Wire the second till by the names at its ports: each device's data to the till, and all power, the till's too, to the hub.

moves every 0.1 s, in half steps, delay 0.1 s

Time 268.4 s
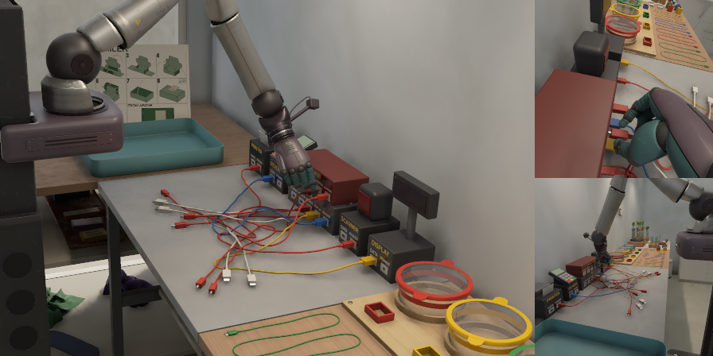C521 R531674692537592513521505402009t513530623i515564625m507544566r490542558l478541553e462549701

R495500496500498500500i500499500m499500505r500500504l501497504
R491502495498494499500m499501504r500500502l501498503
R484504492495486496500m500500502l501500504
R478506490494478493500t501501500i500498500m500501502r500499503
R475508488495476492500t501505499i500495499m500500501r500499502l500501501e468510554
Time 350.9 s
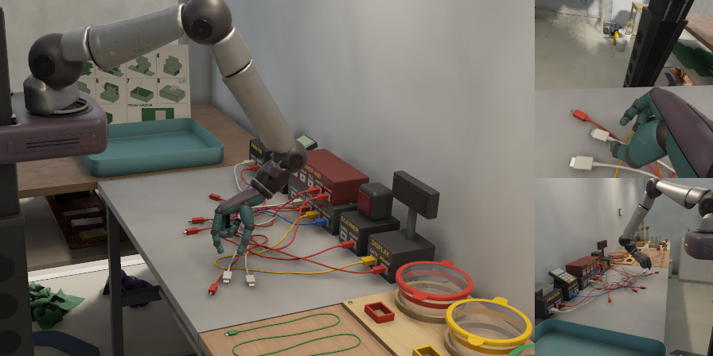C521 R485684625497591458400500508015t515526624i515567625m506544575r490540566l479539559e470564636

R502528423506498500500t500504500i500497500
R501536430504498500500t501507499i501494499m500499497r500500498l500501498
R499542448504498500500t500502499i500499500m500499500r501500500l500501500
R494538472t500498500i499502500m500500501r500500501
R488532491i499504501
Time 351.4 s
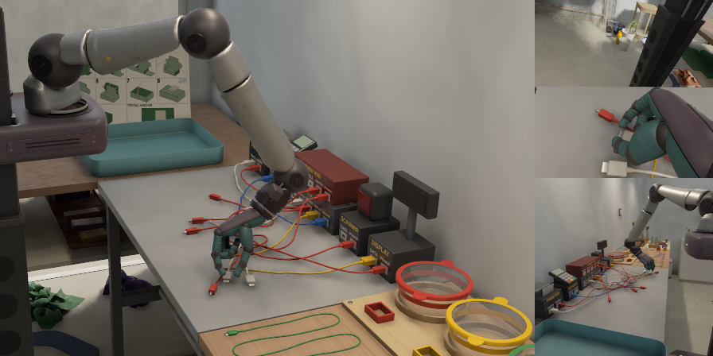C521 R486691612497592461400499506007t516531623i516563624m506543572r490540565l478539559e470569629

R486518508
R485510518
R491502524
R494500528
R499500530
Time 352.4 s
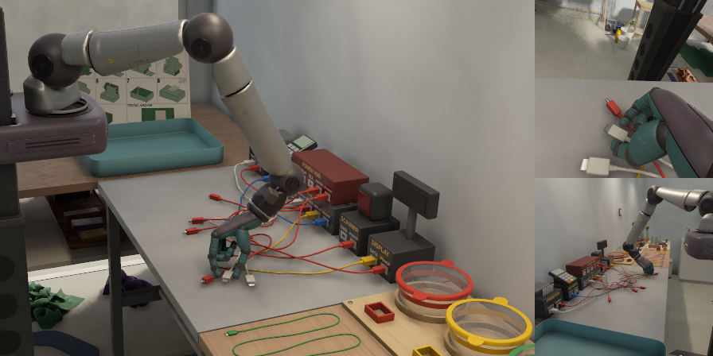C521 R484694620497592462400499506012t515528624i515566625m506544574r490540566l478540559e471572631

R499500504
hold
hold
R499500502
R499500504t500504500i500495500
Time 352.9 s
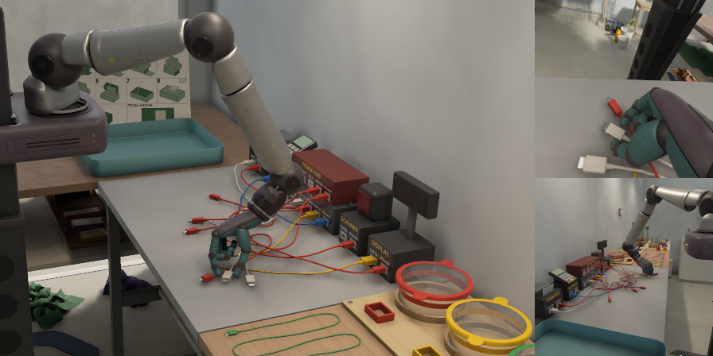C521 R484694620497592462400499506012t515528624i515566625m506544574r490540566l478540559e472572633

hold
R499500504i501495500
Rt499504500i500494500
Ri501494500
Rt499503499i500496499
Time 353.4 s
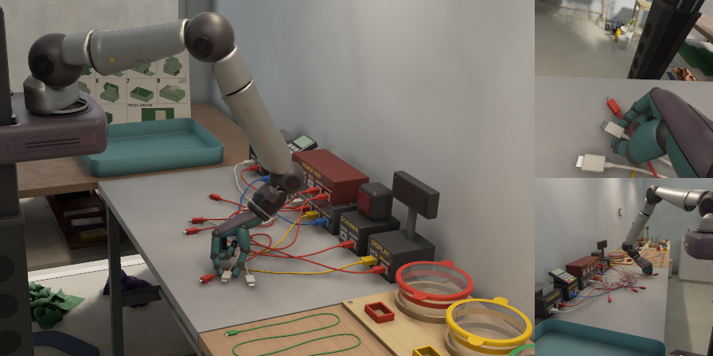C521 R484694621497592462400500506007t516531625i515562626m506544574r490540566l478540559e472572633

Rt500509498i502490497m500500498r500500498l501500499
Rt500513496i502486495m500500497r500500497l501500497
Rt500512497i502488496
Rt500513497i502488496m500500497r500500497
Ri502488496m500500497r500500497l501500498
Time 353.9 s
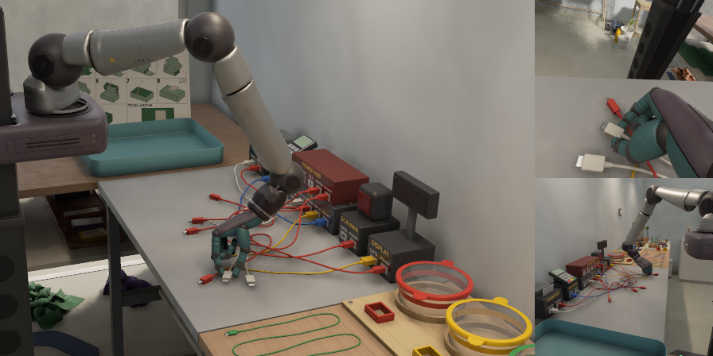C521 R484694621497592462400500506006t516531624i516559626m506544571r490540563l479540557e472572633

R498500499m500500497l500500498
Rm500500497r500500497l500500498
Rm500500497l500500498
Rm500500497r500501497l500501498
R498492499t501517494i503483494m500500497l500501498
R498476499t501519494i503482493m500500497r500501498l500501498
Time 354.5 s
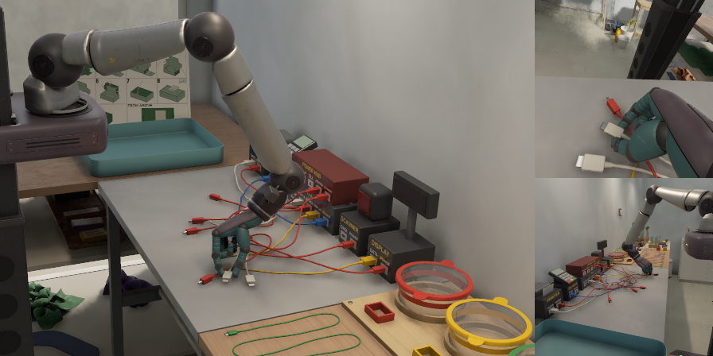C521 R484694621497592462400500506005t516532625i516560626m506544566r490540559l478540553e472572633

R500452506500496500500t501516495i503484495r500501498
R499428519500488500500t500511497i501489497m500501498l500501499
R501428524500486500500t500509497i501491497r500501499
R500452517t501509498r500502499
R499478508
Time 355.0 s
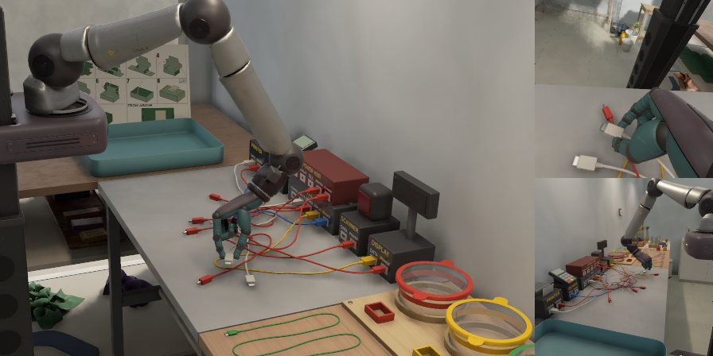C521 R485683624500592462400500500006t515532624i516560626m506545563r490542556l478542551e469563635

Rm500499501r500501500
hold
hold
R503476527498484499500
R508452552498468499500
R510434575498456499500
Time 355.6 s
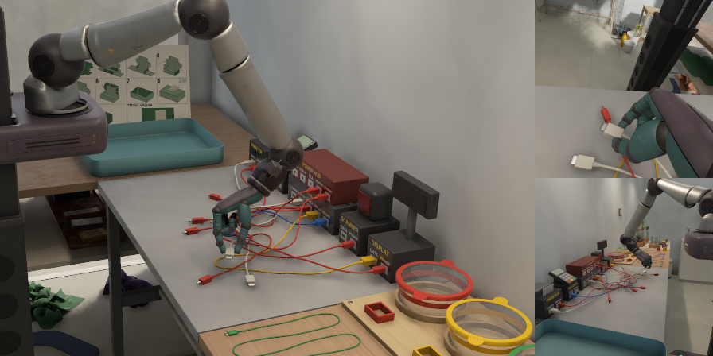C521 R485681625500592461400499498006t515532625i516560626m506544564r490543556l478542551e469561636

R510432581498452499500
R510442581498450499500
R512452580498450499500
R510468579500452500500
R512480580500452500500
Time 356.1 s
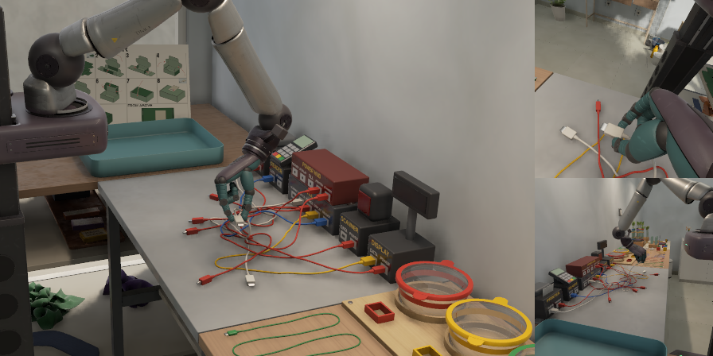C521 R488669641514592463407500464006t515532625i516560626m506544564r490543556l478542551e466549649

R510490579500452500500
R510494579498452499500
R511498577498452499500
R513500578498450499500
R513500578501450498500
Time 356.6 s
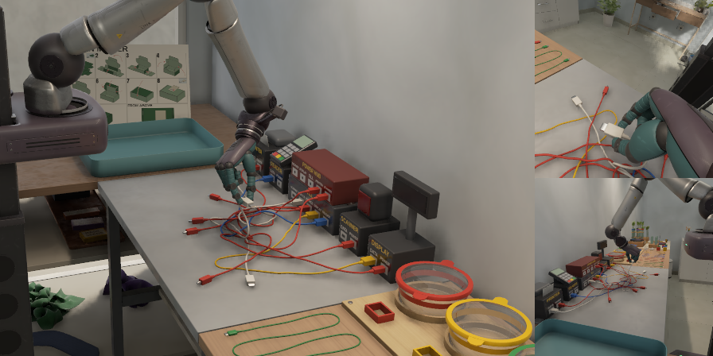C521 R491666658526592469425499434006t515532625i516560626m506544564r490543556l478542551e464547661

R513500578501450498500
R511498577501452498500
R512500575500452500500
R512500575500452500500
R514502576500450500500
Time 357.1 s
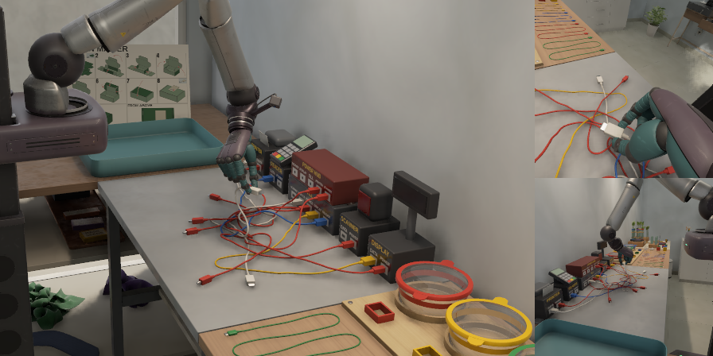C521 R495666675536591481453500412006t515531625i516560626m506544564r490543556l478542551e463547672

R514508576501450498500t500510497
R514514576501452498500
R512526575501452498500
R514538576501452498500
R514550576501450498500
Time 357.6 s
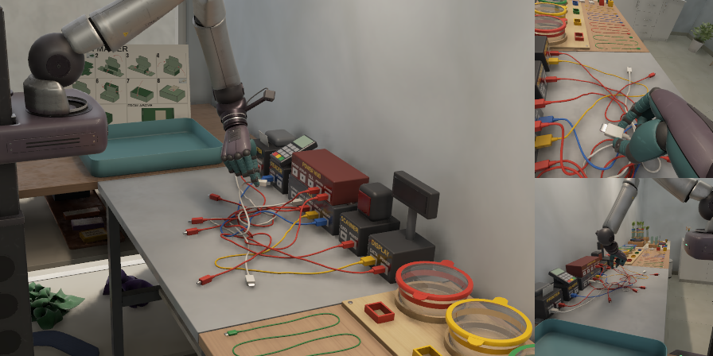C521 R498669692541591494487500401005t513532625i516560626m506544564r490543556l478542551e461548681

R514556576501450498500
R514558574501450498500t503512497i502489497
R517560573501454498500t504513496i502487496m500501499
R527560570501460498500t504515495i502486495
R536558563500468500500t504516495i502484495
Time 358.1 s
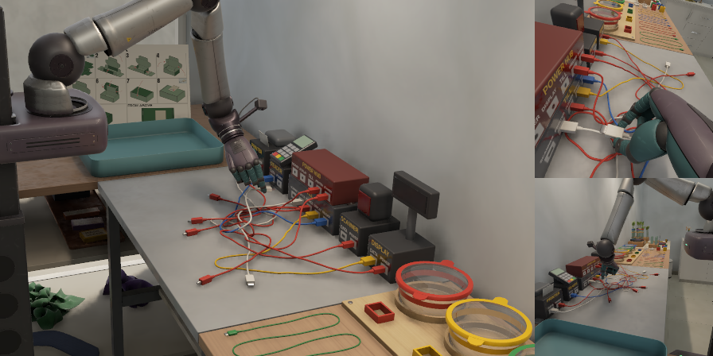C521 R501680709541591509522499403005t513532624i516560626m506545564r490543556l478542551e462558691

R542544546500478500500t504518494i503482493
R542530531i503481493
R530514516t504517495i503483494
R515506506t504512497i502489497r499501499
Rt503509498i501491498
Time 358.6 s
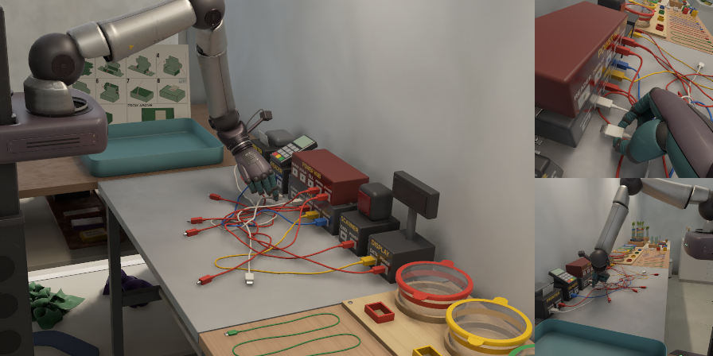C521 R509690719539591515537499407005t513533624i516560626m506545563r490543556l478542551e464568696

Ri501491497
Ri501490497r500500501
hold
hold
hold
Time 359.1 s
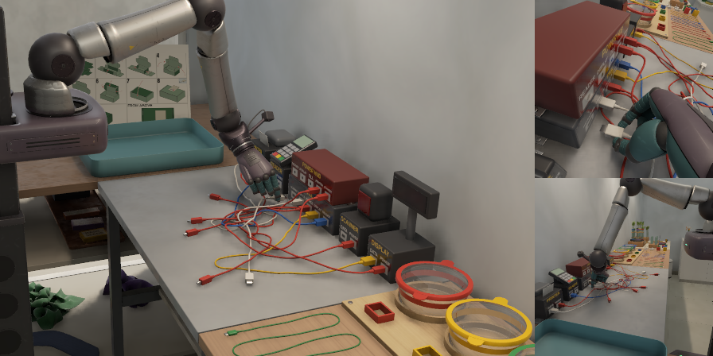C521 R510690720539591515537499407006t514532625i516561626m506545563r490543557l478542551e464568696

R499498497
R500498496
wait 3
R504500501504502495500
R506500502505504491500
R509502504507504488500
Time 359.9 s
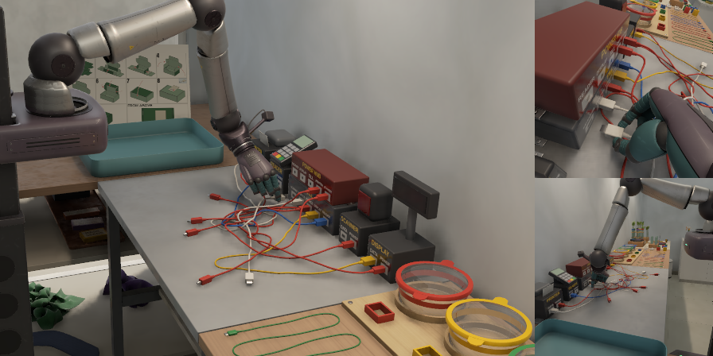C521 R510690720540590516537500407006t514532625i516561626m506545563r490543557l478542551e464568696

R511502504505504487500
R515502506504504489500
R518500505504504491500
R519498505
R518498505501502496500
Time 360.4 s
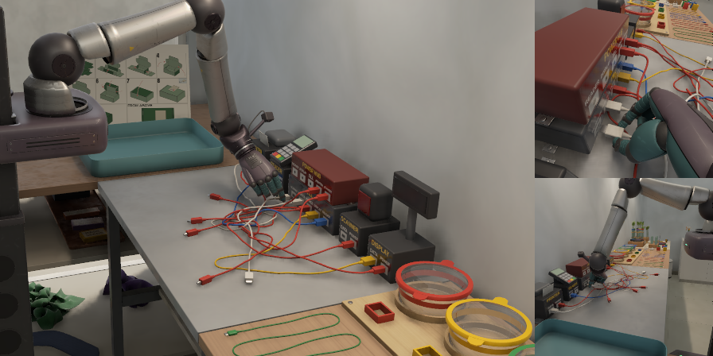C521 R514690721548586517534500406006t514532625i516561626m506545563r490543557l478542551e463570698

hold
Rt504510497i502489497
Rt505512497i502487496r500500499
Rt505513496i502486495
Rt505514495i502484494
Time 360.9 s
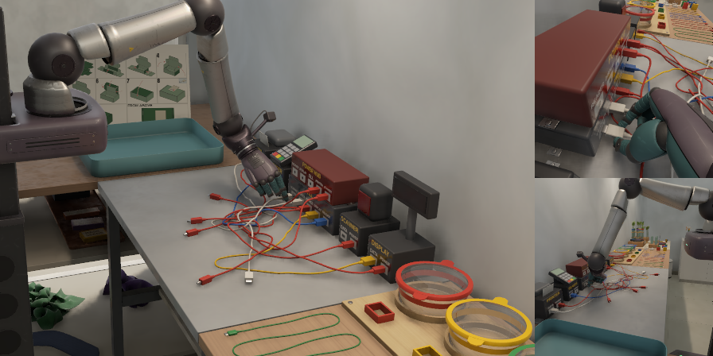C521 R515690722549586517533500406005t513533624i516561626m506545563r490543556l478542551e463571698

Rt505516495i503482494
R506498502503504503500t507526490i505473488m500499501
R510494506506510513500t508535484i507465482
R512494509508516514500t508535483i508464480
R511496511506518507500m500500499
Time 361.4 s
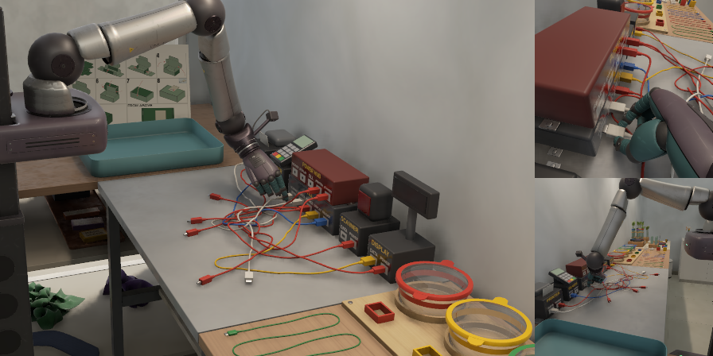C521 R515690722546587517530503405003t513534624i516561626m506544564r490543556l478542551e464571697

R509500510506512496500i508463480
R510504506506502485500t510533484i508464481
R512502502505492487500
R515498501501484498500
R516492502498488510500
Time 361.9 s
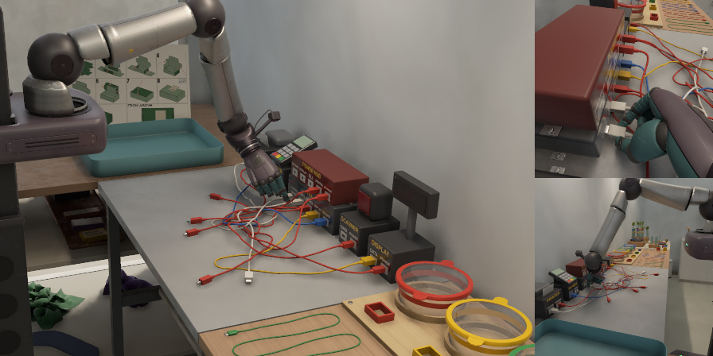C521 R516691722549585517526505404003t511535623i515561626m506545563r490543556l478542551e464572697

R519488507497496518500
R515490510499506513500t512533484
R513496511502512501500
R511502511504508489500t509533484i508463480
R511504511506500485500
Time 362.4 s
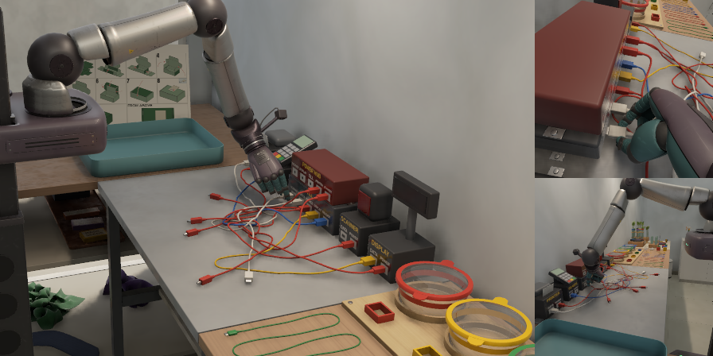C521 R517690722543589515525505403002t510536623i515561626m506545563r490543556l478542551e465572695

R512502507504494489500
R514498508501494496500
R513496509499496502500
hold
hold
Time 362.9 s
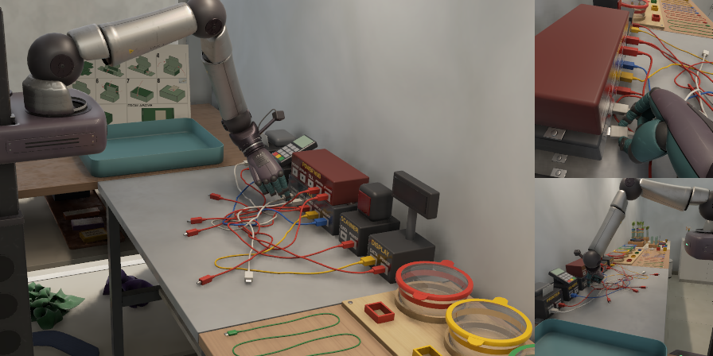C521 R517690722546587516526504403001t506537622i515562626m506545563r490543556l478542551e465572696

Rt514531486
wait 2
R505498504t514526489i507466484
R503500499t510518493i504475490
R503500497t503507499i501491498
Rt499499500i497501500
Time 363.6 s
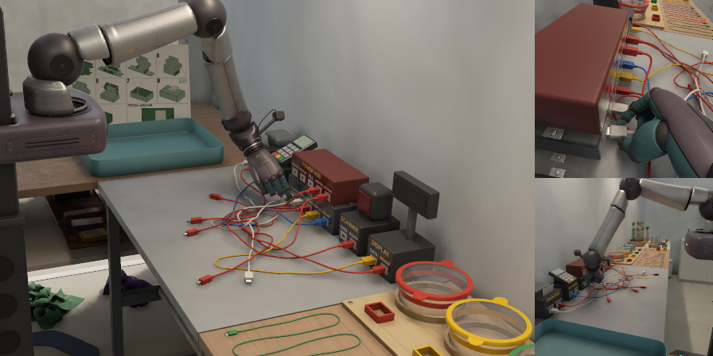C521 R517690722546587516526504404000t508540622i525561627m506545563r490543556l478542551e465572696

Rt499494501i489504500
Rt501493500i496505499
Rt506490501i498506498m500499505r500498503l501498502
R497498497t507492502i498504498m500499506r500499503l500499503
Rt507495502i499501499m500500506r500498507l501498506
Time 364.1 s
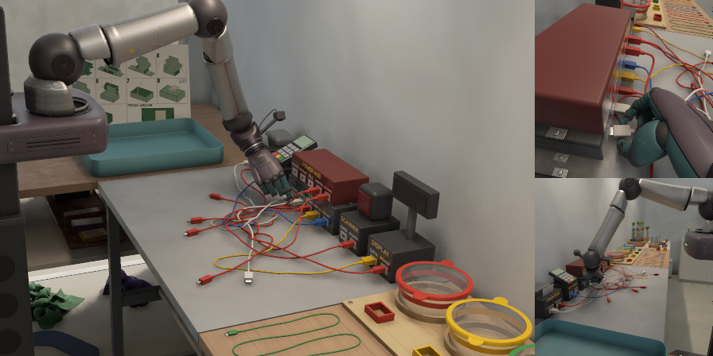C521 R518690723546587517527505404011t509530623i515568626m506544565r490542557l478541552e465572696

Rm500501504r500500504
R496500494500498500500i500499500m500501504r500499503l500500503
R493500491499496502500t501500500r500500502l500500502
R485500488494490504500t501500500i500499501r500500502
R478502485491486507500t501503500i500497501m500499503r500499503l501499502
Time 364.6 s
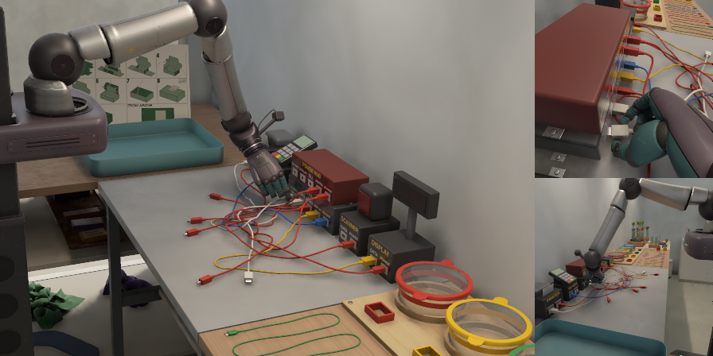C521 R517690722545588517528505404014t514527624i515567625m507544572r490541563l478540558e465572696

R475502486490484509500t501501500i500498500
R479502488491486507500t501506499i501494499m500499501
R486500492t501512497i501489497m500500497r500500498l500501498
Rt501517495i502485495m500500497r500500497l501500497
Rt500496501i500502501m500500501r500500501l500500501
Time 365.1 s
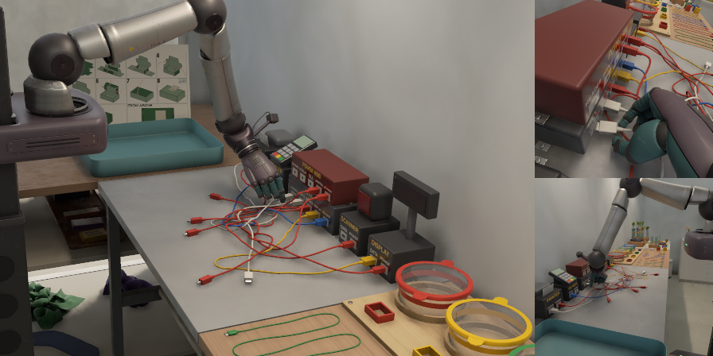C521 R513691720540590516536500407001t515535623i516559624m507543572r490540565l479539558e465570695

Rt500494502i499504501
R501498498t501500501i500498500m500500501r500500501l500500501
Rt502511497i502488496m500500497r500500497l501500497
Rt502515495i503485495r500500497l501501497
Rt501505498i501495499m500500497r500500497l501501497
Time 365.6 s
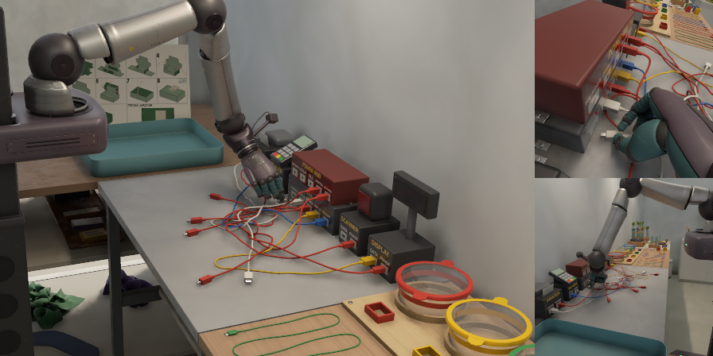C521 R513691720540590516537500407000t516539622i517554623m507543571r490540564l479539558e464570696

Rt500499501i500500501m500500497r500500497l501501497
Rm500500497
Rt499500500m500500497r500500497l500500498
Rt499503499i500497499m500500497r500501497l500500498
Rt500505499i501495498m500500497l500500498
Rt500501500i500498499r500501498l500501498
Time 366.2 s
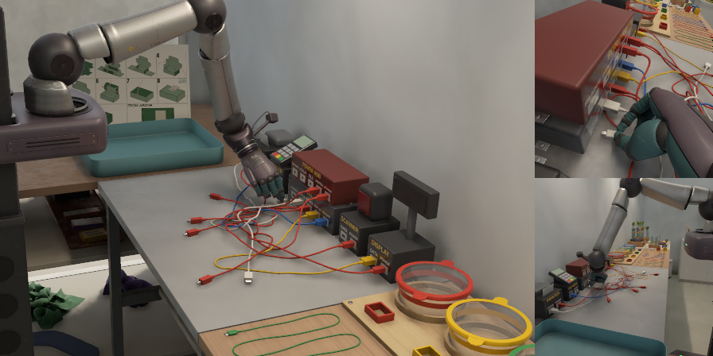C521 R513691720540590516537500407000t516540622i517554624m507543567r490540559l479540554e465570695

Rt499500500i499500500l500500499
R499498497t499494501i499506501m500500502r500500502l500500502
R501498498500498500500t499487502i499512502m499500507r500499507l500499504
R500498500500492500500t499486502i499514502r500499505l500499507
R499498502500486500500t499487502i499510501r500500503
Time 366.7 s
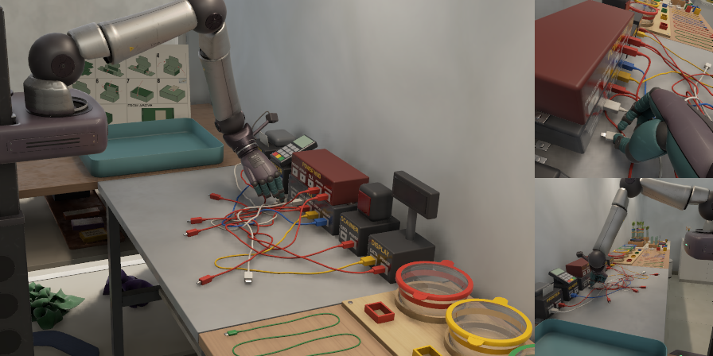C521 R513691720539591516537500407003t516534623i516561625m506543569r490540562l479540555e464569695

R499498502500484500500t499494500m500500502r500500502
R499498502500484500500t500498500m500500502
R501498503500488500500m500500502r500500502
R499500502500490500500m500500502r500500502
R499504502500492500500
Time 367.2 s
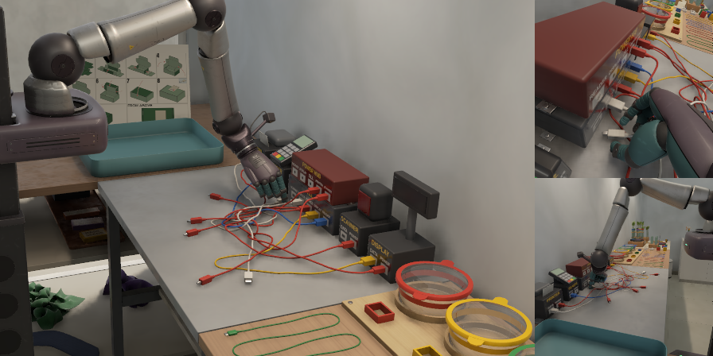C521 R513691721537591519547500412015t515525624i515568625m506543573r490540565l478539559e464568695

R497508501500492500500
R497508503500494500500
R493506506
R492502510
R491500513
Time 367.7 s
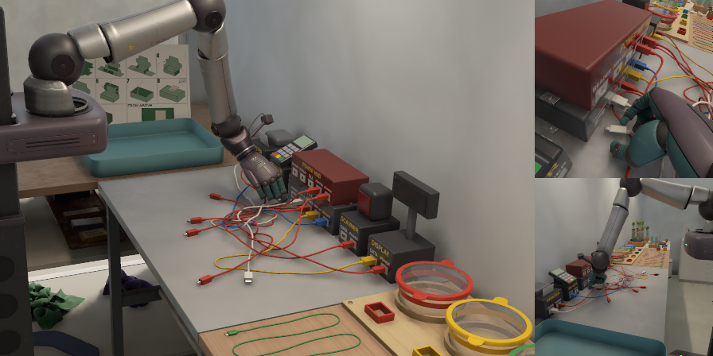C521 R512692722536591521550500414015t515525624i515568625m506543574r490540566l478539559e464569696

R490498515
R491498512
R493498506
R497496497
R501492487
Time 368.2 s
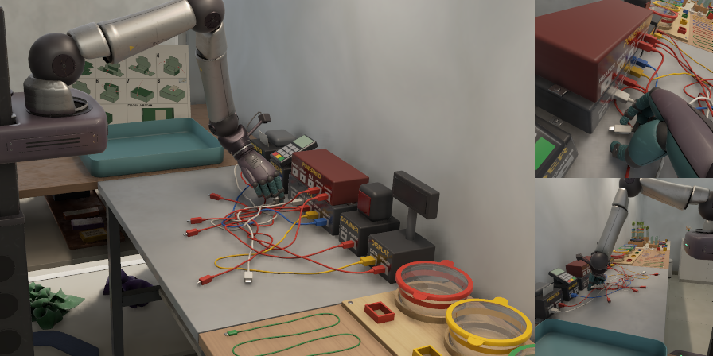C521 R511692725536591521551500414015t515525624i515568625m506543574r490540566l478539559e463569697

R502490484
hold
hold
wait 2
R496498499500496500500
R494496498502492501500
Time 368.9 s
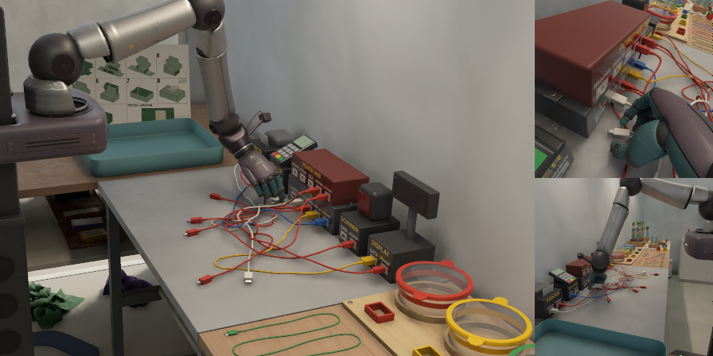C521 R511691723536591521550500414015t515525624i515568625m506543574r490540566l478539559e464568696

R494496500502488501500
R494494500500488500500
R494494500500488500500
R494494500500488500500
R494496498500486500500
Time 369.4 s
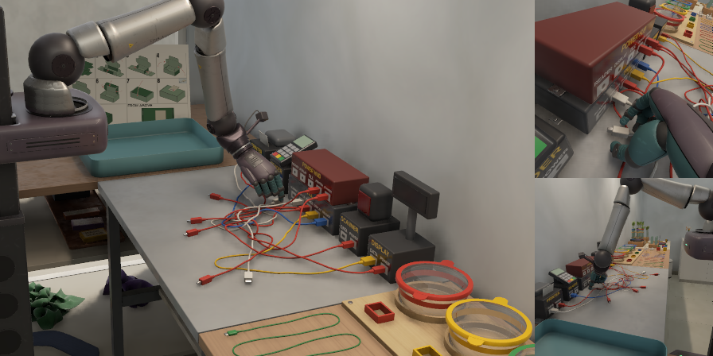C521 R510691723535591524557500418015t515525624i515568625m506543574r490540566l478539559e463566696

R494496498500486500500
R494496500500488500500
R494496500501490498500
R495500502503492499500
R492504503
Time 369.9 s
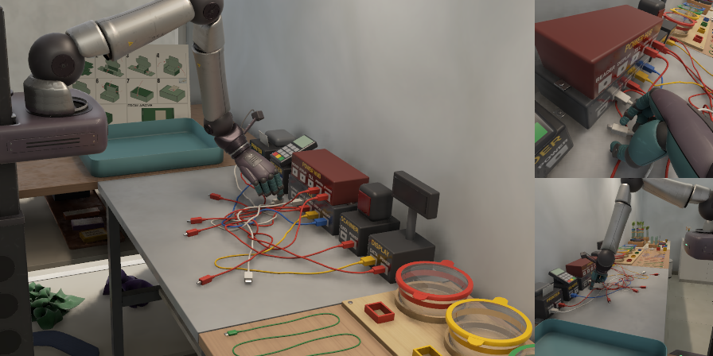C521 R509690723532591527564500423015t515525624i515568625m506543574r490540566l478539559e463564695

R491504507500498500500
R488502508
R488500510
R487500512i499498500
R487502512
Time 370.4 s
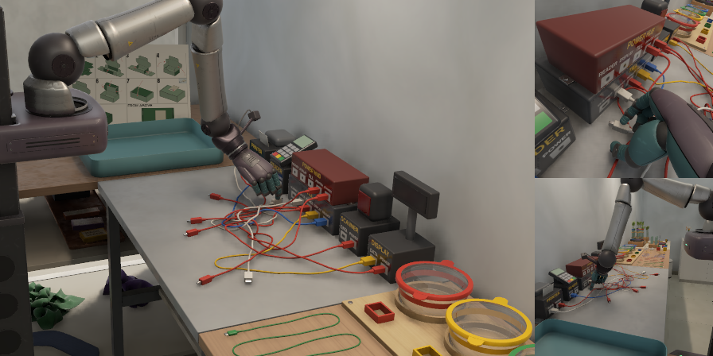C521 R507690725532591527565500424016t515525624i515570626m506543574r490540566l478539559e462565697

R487502512
R486506509i500496499
R488506508
R490506505
hold
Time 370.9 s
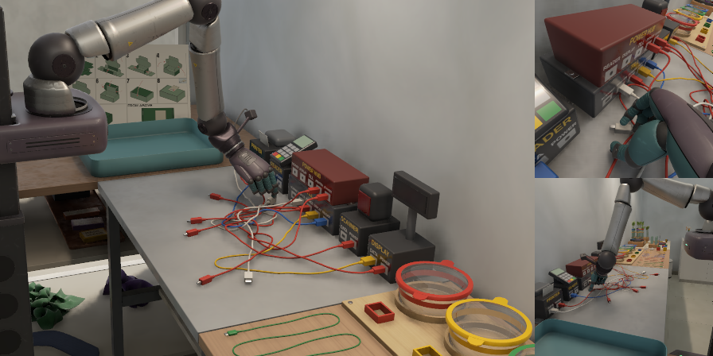C521 R505691727533591527565499424015t515525624i515567625m506543574r490540566l478539559e461565698

R497498497
R499494491
R505492481
R508494473i499500501
R510496468i500501500
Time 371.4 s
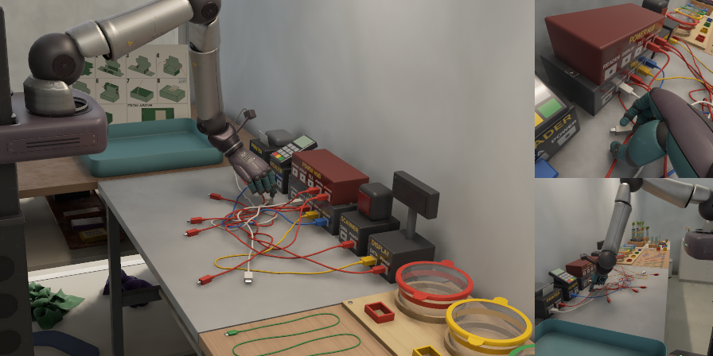C521 R505690727532591527565500424014t515525624i515566625m506543574r490540566l478539559e461564698

R510498469i500501500
R507498477
hold
hold
hold
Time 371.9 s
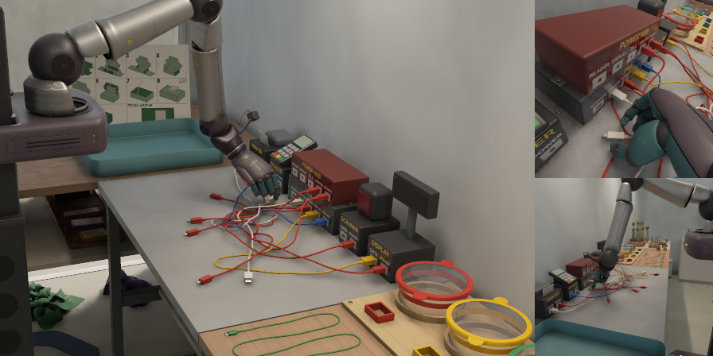C521 R507690722532591528565500424015t515525624i515567625m506543574r490540566l478539559e462563695

hold
hold
hold
hold
hold
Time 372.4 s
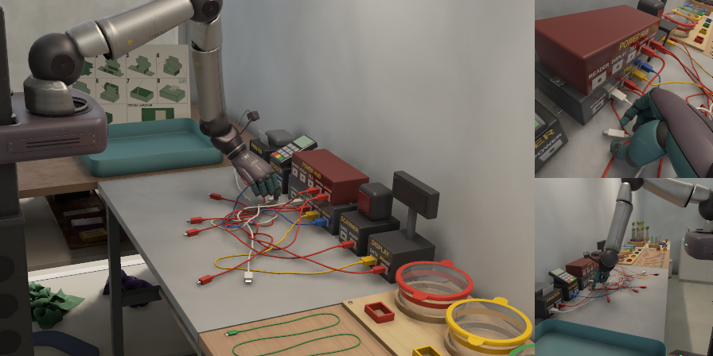C521 R507690722532591527565500424015t515525624i515567625m506543574r490540566l478539559e462563695

hold
hold
hold
R501500498502496501500t500501500
R503500499502490501500t500506499i500495499m500500499r500500499l501500499
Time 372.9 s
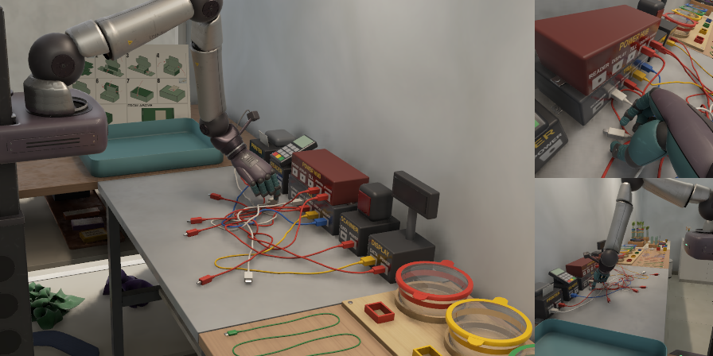C521 R507690722532591528565500424015t515525624i515567625m506543574r490540566l478539559e462563695

R505502498500486500500t500503500i500497500m500501500r499500500l501500500
R505502498500484500500t500503499
R504502500500482500500t500500501m500500501l500500501
R504502500500482500500t500503500i500497500m500499500
R504502500500482500500t500498500i500501500m500500501
